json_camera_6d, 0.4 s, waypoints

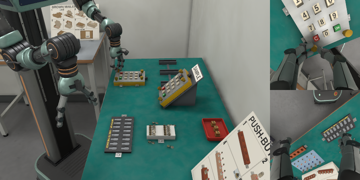R -198 73 790, 4 84 54, 61 -45 66, 126, tips 0 -75 146, 12 74 147, -12 74 147. L -104 -126 1373, 5 84 54, -53 47 -70, 7, tips 0 13 145, 12 -12 146, -12 -10 147. Base. Camera 679, -4 -84 -54
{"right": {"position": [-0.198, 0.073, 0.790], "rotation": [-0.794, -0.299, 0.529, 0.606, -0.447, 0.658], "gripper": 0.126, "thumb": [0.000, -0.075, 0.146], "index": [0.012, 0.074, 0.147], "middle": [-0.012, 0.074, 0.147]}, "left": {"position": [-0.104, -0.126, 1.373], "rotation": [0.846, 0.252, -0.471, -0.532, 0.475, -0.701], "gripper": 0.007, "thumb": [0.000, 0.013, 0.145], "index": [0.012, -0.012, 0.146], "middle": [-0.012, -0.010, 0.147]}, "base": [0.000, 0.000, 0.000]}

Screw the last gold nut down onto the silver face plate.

{"right": {"position": [-0.198, 0.073, 0.790], "rotation": [-0.794, -0.298, 0.529, 0.606, -0.447, 0.658], "gripper": 0.126, "thumb": [0.000, -0.075, 0.146], "index": [0.012, 0.074, 0.147], "middle": [-0.012, 0.074, 0.147]}, "left": {"position": [-0.104, -0.126, 1.375], "rotation": [0.105, 0.526, -0.844, -0.994, 0.093, -0.065], "gripper": 0.000, "thumb": [0.000, 0.003, 0.141], "index": [0.012, -0.003, 0.143], "middle": [-0.012, -0.003, 0.144]}, "base": [0.000, 0.000, 0.000]}
